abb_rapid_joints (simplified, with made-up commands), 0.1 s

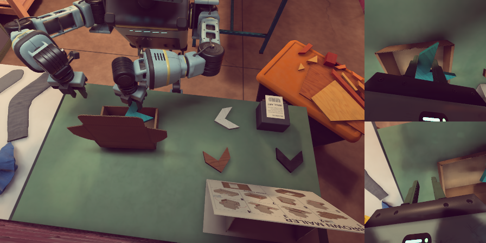R joints 138 40 -82 92 -75 110 -127, 524 -226 180, -7 -1 -100, -3 100 -1, 32. L joints 136 7 -87 78 -79 98 -125, 524 -19 128, -1 1 -100, 30 95 1, 34. Torso joints 304. Base. Camera 981 189 899, -46 -1 -89, -7 100 2
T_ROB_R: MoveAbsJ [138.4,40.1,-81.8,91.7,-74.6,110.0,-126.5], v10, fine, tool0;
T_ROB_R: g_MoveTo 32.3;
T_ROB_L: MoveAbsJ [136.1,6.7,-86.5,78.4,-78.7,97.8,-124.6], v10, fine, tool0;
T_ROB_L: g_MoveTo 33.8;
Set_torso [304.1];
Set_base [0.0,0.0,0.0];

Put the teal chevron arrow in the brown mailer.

T_ROB_R: MoveAbsJ [138.3,40.1,-81.8,91.8,-74.6,109.9,-126.5], v10, fine, tool0;
T_ROB_L: MoveAbsJ [134.3,-2.1,-87.3,63.6,-81.6,96.8,-139.1], v600, fine, tool0;
T_ROB_L: g_MoveTo 26.2;
